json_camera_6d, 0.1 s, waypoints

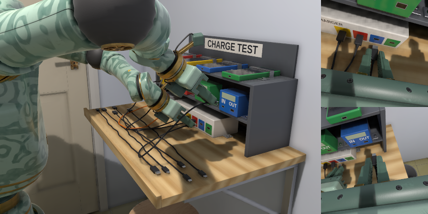R 120 -22 727, 69 50 52, 45 26 -86, 11. L 88 49 930, 69 50 52, 45 27 -85, 15. Base. Camera 372, -1 -95 -30
{"right": {"position": [0.120, -0.022, 0.727], "rotation": [0.568, -0.822, 0.042, 0.446, 0.265, -0.855], "gripper": 0.011}, "left": {"position": [0.088, 0.049, 0.930], "rotation": [0.568, -0.822, 0.043, 0.451, 0.267, -0.852], "gripper": 0.015}, "base": [0.000, 0.000, 0.000]}

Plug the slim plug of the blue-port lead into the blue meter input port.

{"right": {"position": [0.119, -0.022, 0.726], "rotation": [0.572, -0.819, 0.035, 0.436, 0.268, -0.859], "gripper": 0.000}, "left": {"position": [0.091, 0.053, 0.932], "rotation": [0.567, -0.822, 0.043, 0.449, 0.265, -0.853], "gripper": 0.000}, "base": [0.000, 0.000, 0.000]}
